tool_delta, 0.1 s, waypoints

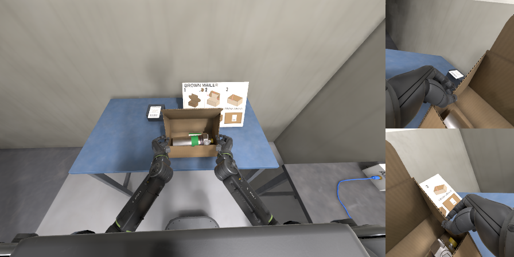R 131 538 379, -45 37 81, 87 -1 49, 0, tips 15 33 104, 14 45 106, 5 38 53, -9 36 47, -18 35 43. L -136 537 370, 39 37 84, 91 0 -42, 2, tips 11 -29 104, 21 -45 106, 6 -43 105, -8 -36 47, -18 -35 43. Base. Head -2 51. Camera 715, 0 78 63, 100 0 0

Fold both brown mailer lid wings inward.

R484500503502502501500t501514495i503485494m500499501r501499500l500500500 L485500502499501500498t502485495i496511496m499502498r499499500l500501501 B500500500 E501500
